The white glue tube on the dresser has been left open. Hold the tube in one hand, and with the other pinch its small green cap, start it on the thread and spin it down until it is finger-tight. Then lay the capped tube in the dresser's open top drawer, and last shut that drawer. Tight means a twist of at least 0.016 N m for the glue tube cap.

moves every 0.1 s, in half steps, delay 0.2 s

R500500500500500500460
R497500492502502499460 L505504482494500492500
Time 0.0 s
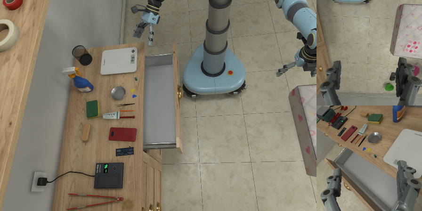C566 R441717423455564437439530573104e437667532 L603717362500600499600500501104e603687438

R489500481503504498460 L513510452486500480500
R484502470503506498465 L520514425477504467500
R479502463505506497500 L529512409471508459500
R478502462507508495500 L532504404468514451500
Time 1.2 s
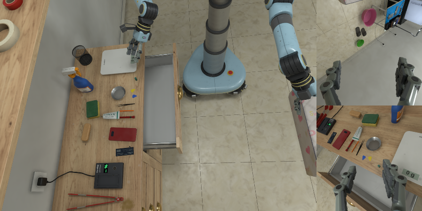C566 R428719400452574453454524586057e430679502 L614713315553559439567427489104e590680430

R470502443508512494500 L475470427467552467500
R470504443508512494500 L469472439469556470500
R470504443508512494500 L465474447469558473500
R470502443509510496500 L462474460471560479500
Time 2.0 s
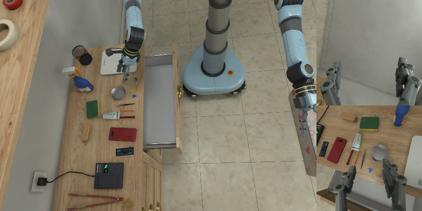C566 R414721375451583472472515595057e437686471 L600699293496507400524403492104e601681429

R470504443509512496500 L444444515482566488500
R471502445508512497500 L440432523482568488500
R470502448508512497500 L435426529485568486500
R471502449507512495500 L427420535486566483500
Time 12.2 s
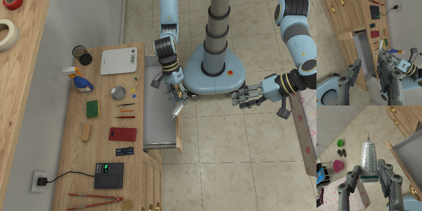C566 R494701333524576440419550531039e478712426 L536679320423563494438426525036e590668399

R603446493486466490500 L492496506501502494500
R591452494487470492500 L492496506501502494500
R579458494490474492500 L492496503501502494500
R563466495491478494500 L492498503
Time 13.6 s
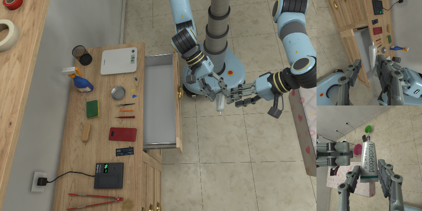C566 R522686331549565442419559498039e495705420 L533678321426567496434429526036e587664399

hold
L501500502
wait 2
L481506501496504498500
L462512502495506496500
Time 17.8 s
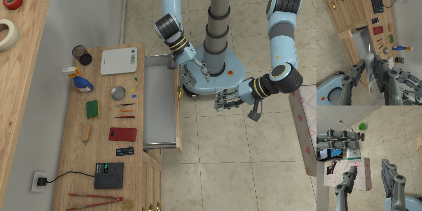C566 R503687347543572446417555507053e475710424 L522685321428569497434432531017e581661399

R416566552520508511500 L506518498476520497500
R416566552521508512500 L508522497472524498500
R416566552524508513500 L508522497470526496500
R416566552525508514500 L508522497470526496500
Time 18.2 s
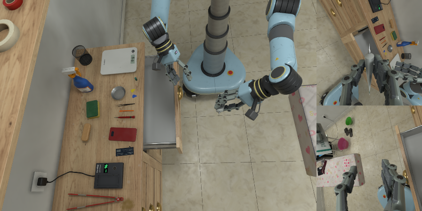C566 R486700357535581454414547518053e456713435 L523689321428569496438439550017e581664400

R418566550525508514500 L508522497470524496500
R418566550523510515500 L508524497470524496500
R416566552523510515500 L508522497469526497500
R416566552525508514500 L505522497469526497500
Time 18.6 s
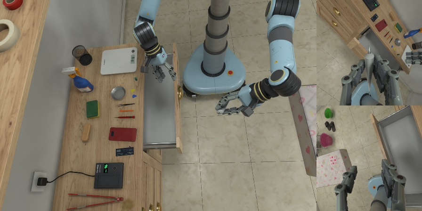C566 R469714368524591466411535531053e440712447 L524694320429570494448454572017e582667400

R416564552524508513500 L506524498472526498500
R418564550521508512500 L508522497472526498500
R419564552519510513500 L508522497470526496500
R419564552521508512500 L508522497470524496500
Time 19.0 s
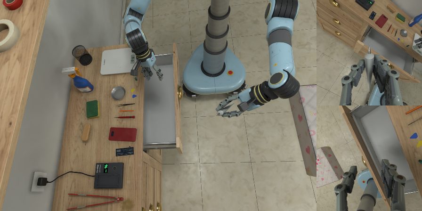C566 R450729379513597481411519541053e427707458 L526699319429570492464474590017e583669401

R416562552521508512500 L508522497470524496500
R418564550520508511500 L507522495469524497500
R424564549518508512500 L507522495470526496500
R432562543514506510500 L506522498473524497500
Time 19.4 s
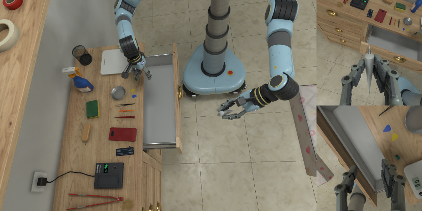C566 R433742389504600495413506548053e418701468 L527704318429569489480495598017e583672402

R444558535507504507500 L508516497477520499500
R458552527 L506516498482516498500
R469542522501500502500 L504510499484512499500
R480528514 L501506502489508498500
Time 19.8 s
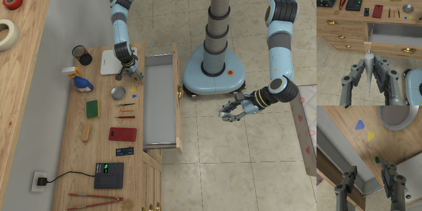C566 R422754396500600500414500551053e414698475 L528708317428569489494510599017e584674402

R492514506
L500500500500502500500
hold
hold
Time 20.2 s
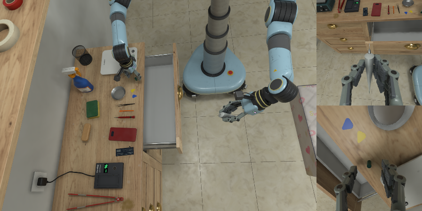C566 R421757397500600500414500550053e414697476 L528708317428569488497513599017e584675402

R501498502
hold
R501504502500500500473
R504516502
R504526502
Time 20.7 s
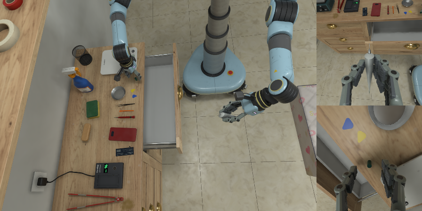C566 R421757397500600500414500550049e414698476 L528708317428569488497513599017e584674402

R503530500
R501522502
R501510502
hold
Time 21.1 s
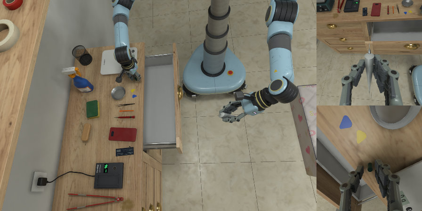C566 R421763398500600500414500550026e417701477 L528708317428569488497513599017e584674402

R500500500
hold
R500500500500500500482
hold
hold
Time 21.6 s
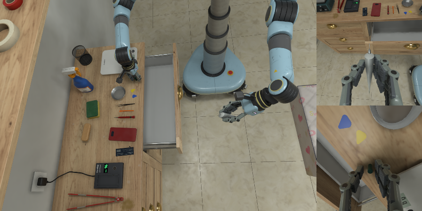C566 R421763398500600500414500550023e418702477 L528708317428569488497513599017e584674402

R501498502
hold
hold
R500500500500500500497
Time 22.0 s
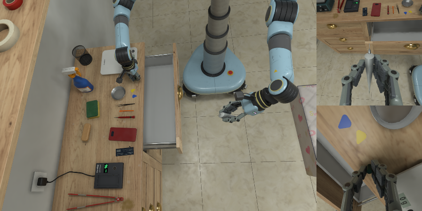C566 R421763398500600500414500550011e417702477 L528708317428569488497513599017e584674402

R500500500500500500497
R500498500500500500497
R501498502500500500497
R501498502500500500497
R500500500500500500497
R500500500500500500497
R500500500500500500497
R501498502500500500497
R502494499500500500497
R512474489500500500497
R525452477500500500497
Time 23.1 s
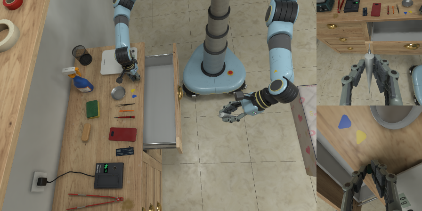C566 R421762398500600501414500550011e418702476 L528708317428569488497513599017e584674402

R542434466498500497497
R554430455497498492497
R564434445498496487497
R572440435498494484497
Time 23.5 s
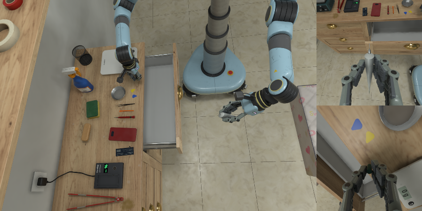C566 R429751391503600499413503550011e420703470 L528708317428569488497513599017e584674402

R576444431495494479497
R576444431491496477497
R575444433488496476500
R576444431486496476500
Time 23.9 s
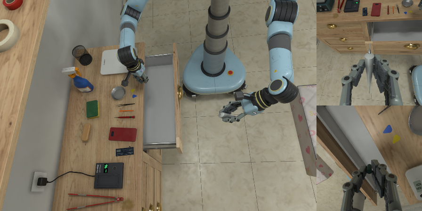C566 R442741379514599497413514547011e430708455 L528708317428569488497513599017e584674402

R578444430484496474500
R578444433486496473500
R575444433487496475500
R576444431488496476500
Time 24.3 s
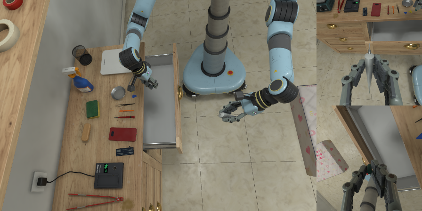C566 R457730365531594489415533542011e439709442 L528708317428569488497513599017e584674402

R576442431491496477500
R576442434492496479500
R576442434495496479500
R576444434496494481500
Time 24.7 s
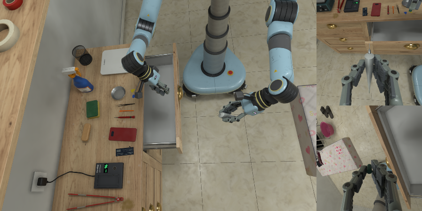C566 R475717349548586484422551537011e450705428 L528708317428569488497513599017e584674402

R573442434498494484500
R573442434500492486500
R574442435504490488497
R573444437508488490497
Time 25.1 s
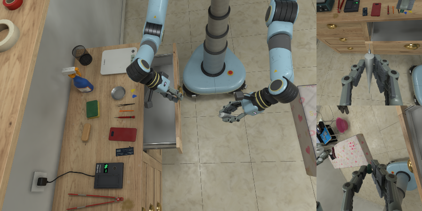C566 R488707338558580486427559533011e462696414 L528708317428569488497513599017e584674402

R571444438507488493497
R571448440504488492497
R569466452501492492500
R562488463499496491500
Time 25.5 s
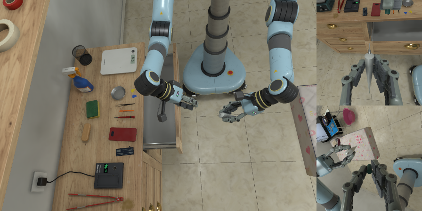C566 R503696324565576496428563530011e473675400 L528708317428569488497513599017e584674402

R548510478
R532522490
R518520497
hold
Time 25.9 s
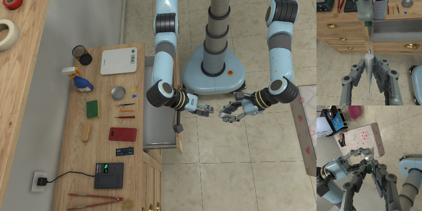C566 R516695318568573498430566527011e479667397 L528708317428569488497513599017e584674402

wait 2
R498500501
hold
R501502504499500498500
R503502508500500497500
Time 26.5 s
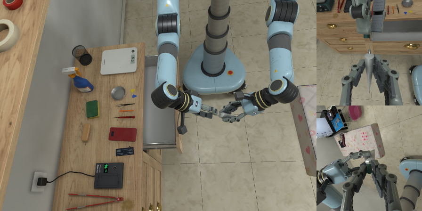C566 R516696318568573497430566527011e479668397 L528708317428569488497513599017e584674402

R506506508500500497500
R508506504
R510508503
R508506501
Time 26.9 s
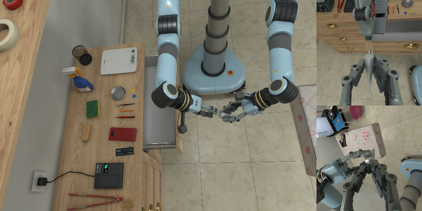C566 R517697319570572497431567527011e479671398 L528708317428569488497513599017e584674402

R508506501
R508508501
R508508501
R507506500
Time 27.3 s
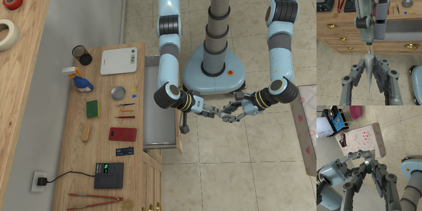C566 R519699319569572497431567527011e480671398 L528708317428569488497513599017e584674402

R507506500
R508506501
R508508501
R507506500
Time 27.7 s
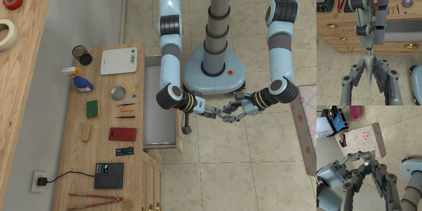C566 R521701319569572498431567527011e481672399 L528708317428569488497513599017e584674402

R507506500
R498498501
hold
R498496501
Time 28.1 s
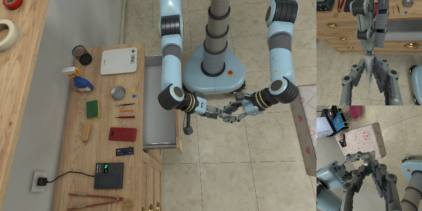C566 R521701319569572498431567527010e482672399 L528708317428569488497513599016e584674402

hold
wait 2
R500500500529532496500
R500500500561564496500
R500500500577580495500
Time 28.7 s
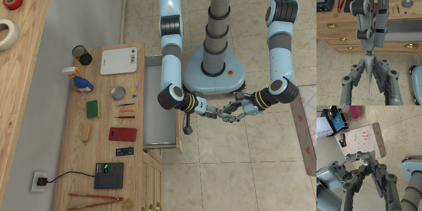C566 R521701319570571497437563545010e481672399 L528708317428569488497513599016e584674402

R500500500578582496500 L501498502
R501500502578582496500
R501500502578582496500
R500500500580582495500
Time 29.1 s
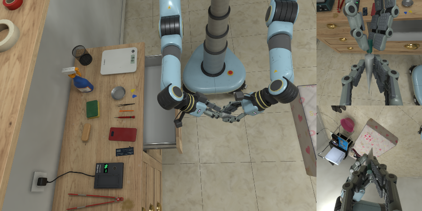C566 R521701318570571497473530592010e481673399 L528708317429569488497513599016e584674402

R498500501580580495500
R498500501580580495500
R500500503578582496500
R500500503578582496500
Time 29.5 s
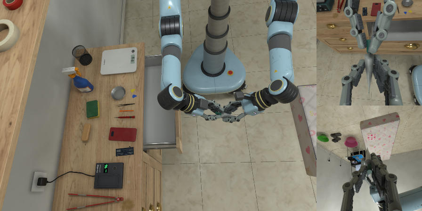C566 R521701318570571497528476593010e481672399 L528708317428569488497513599016e584674402

R500500503578580496500
R500500503580580495500
R500500503580580495500
R501500504580582495500
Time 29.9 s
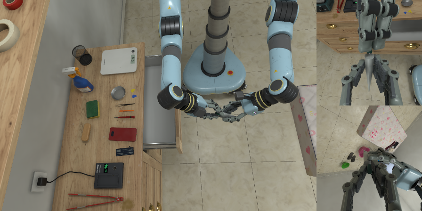C566 R521702318570572496569434529010e481673399 L528708317428569489497513599016e584674402

R501500504580582495500
R501500504580580495500
R502498503575576496500
R501498502558560496500
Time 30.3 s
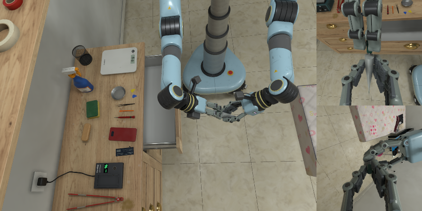C566 R521702318570572497562438453010e481673399 L528708317428569489497513599016e584674402

R501498502539542497500
R501498502528530498500
R500498503526526499500
R501498502526526499500
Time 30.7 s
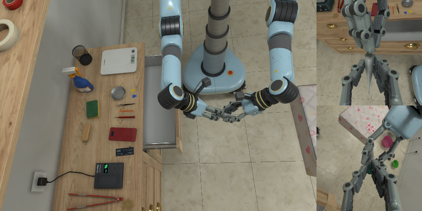C566 R521702319570572496544453424010e481673399 L529708317428569488497513599016e584674402

R501500502529530499500
R501498502545546498500
R501498502565566496500
R501498502575578496500
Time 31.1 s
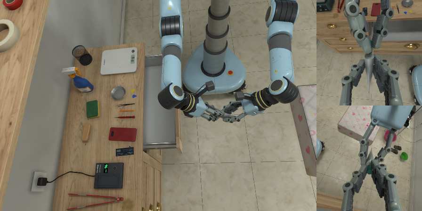C566 R521702319569572497518478404009e482673399 L529708317428569488497513599016e584674402

R501498502578582496500
R501498502578582496500
R501498502579582494500
R501498502577582495500
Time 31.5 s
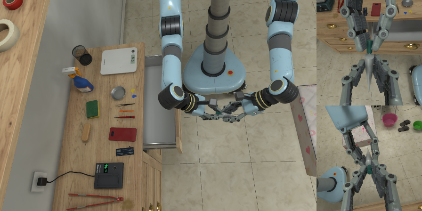C566 R521701319569572497463532413009e482673399 L528708317428569488497513599016e584674402

R501500502573576495500
R501500502548548498500
R501500502522520499500
hold
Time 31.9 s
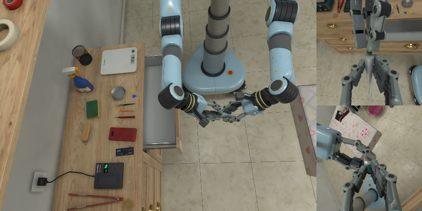C566 R521702319570572497435561454009e482673399 L529708317428569488497513599016e584674402

R500498503500500500500
hold
hold
hold
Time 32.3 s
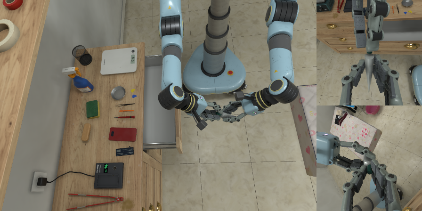C566 R521701319569572497435561456009e482673399 L528708317428569488497513599016e584674402

R501500502500500500510
hold
hold
hold
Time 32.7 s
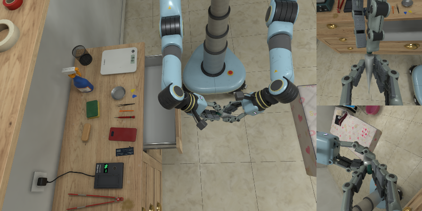C566 R521702319570572497435561456020e482673399 L528708317428569488497513599016e584674402

R498498501484482502500
R498498501453452503500
R498498501429428504500
R501500502420418505500
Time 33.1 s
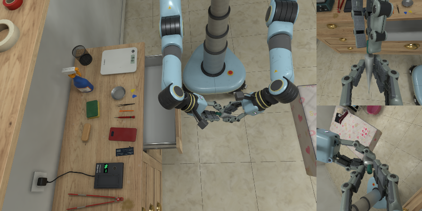C566 R521701319569572497446549432020e482673399 L528708317428569488497513599016e584674402

R500500500420416505500
R500500500420416505500
R498498501417416504500
R500498503417416504500
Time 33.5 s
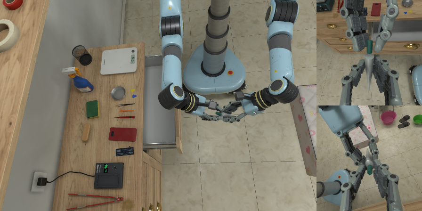C566 R521702319569572497490506401020e482673399 L529708317428569488497513599016e584674402

R500500503420416505500
R500500500420416505500
R500500500420416505500
R500498500417416504500
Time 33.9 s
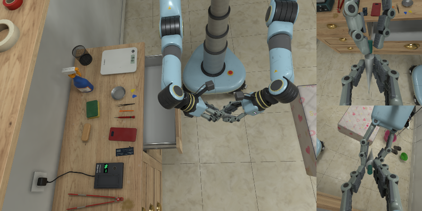C566 R521702319570572497545453424020e482673399 L528708317428569488497513599016e584674402

R501498502417416504500
R500498500419418506500
R500498500420418505500
R500498500420416505500
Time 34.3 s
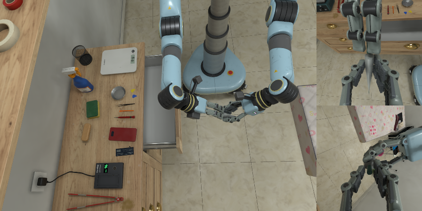C566 R521702318570572496572431505020e482674399 L528708317428569488497513599016e584674402

R500498503420416505500
R500498503419416506500
R501500502417416504500
R502498499417416504500
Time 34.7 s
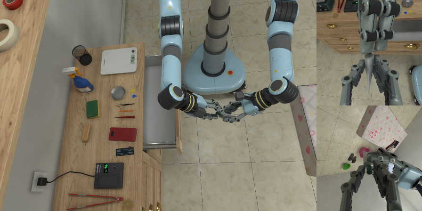C566 R521702319570572497554451569020e481673399 L528708317428569488497513599016e584674402

R500498500420416505500
R500498500420418505500
R501498502420418505500
R501498502417416504500
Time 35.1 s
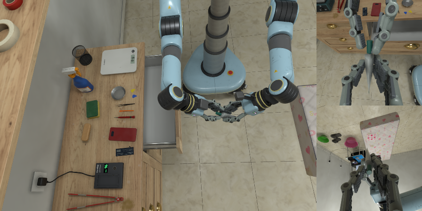C566 R521702318570571497502502600020e481672399 L528708317428569488497513599016e584674402

R500498503417416504500
R500498503417416504500
R500498503420418505500
R501498502420418505500
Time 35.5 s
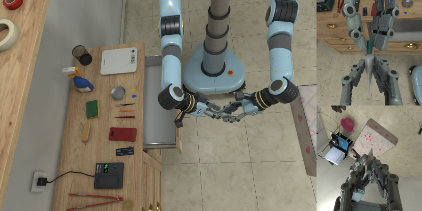C566 R521701319570571497449553568020e481673399 L528708317428569488497513599016e584674402

R501500502436434503500
R501500502465464503500
hold
hold
